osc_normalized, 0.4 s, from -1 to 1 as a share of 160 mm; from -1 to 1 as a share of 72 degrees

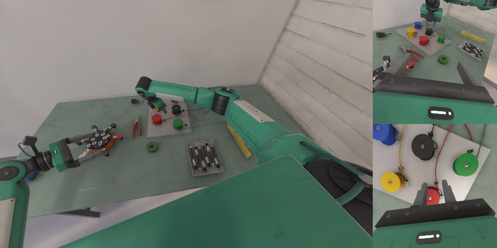R 699 -81 107, 12 -32 -94, -94 -34 -1, 33. L 511 249 189, 39 -87 -30, -91 -41 1, 110. Base. Head -20 50. Camera 128 -25 642, 60 -22 -77, -34 -94 0

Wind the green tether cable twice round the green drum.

[-0.081, -0.242, 0.012, -0.008, 0.003, -0.024, 0.40, 0.001, 0.004, -0.002, -0.002, 0.000, 0.000, -1.00, 0.000, 0.000, 0.000, 0.000, 0.000]
